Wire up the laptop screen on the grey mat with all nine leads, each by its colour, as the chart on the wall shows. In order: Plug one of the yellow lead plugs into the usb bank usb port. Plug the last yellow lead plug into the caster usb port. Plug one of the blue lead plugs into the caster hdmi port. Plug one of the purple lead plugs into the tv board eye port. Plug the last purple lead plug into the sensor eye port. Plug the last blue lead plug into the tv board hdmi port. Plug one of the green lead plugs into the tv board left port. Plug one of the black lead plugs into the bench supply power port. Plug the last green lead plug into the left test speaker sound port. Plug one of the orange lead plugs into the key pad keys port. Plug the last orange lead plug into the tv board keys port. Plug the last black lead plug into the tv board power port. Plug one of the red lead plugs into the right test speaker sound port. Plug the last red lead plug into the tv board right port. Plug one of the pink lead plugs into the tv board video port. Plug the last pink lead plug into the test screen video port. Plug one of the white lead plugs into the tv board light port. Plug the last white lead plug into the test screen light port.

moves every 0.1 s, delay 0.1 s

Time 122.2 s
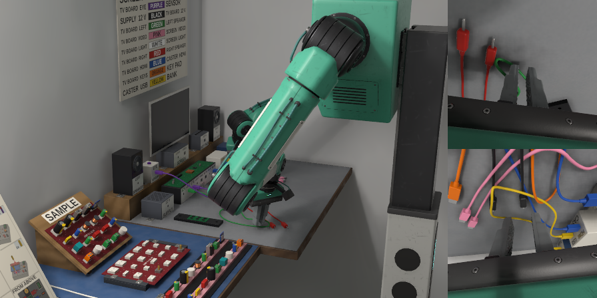C516 R522684808512587549403500524025e599607813 L529696707487597519414499449012e509632608

L493478507
L494462506e486491509
Re497497501 L497451502500500500503e484489507
L498445496500502500500e483487504
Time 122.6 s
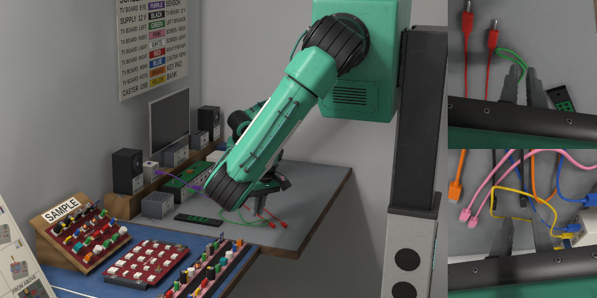C516 R523684808512587549403500524025e599607813 L527687710487597519414499449012e505630610

L497444490500504501509e482485499
L491450480501507502500e480481485
L486456469502510502512e478476469
L481462462503514503500e478471456
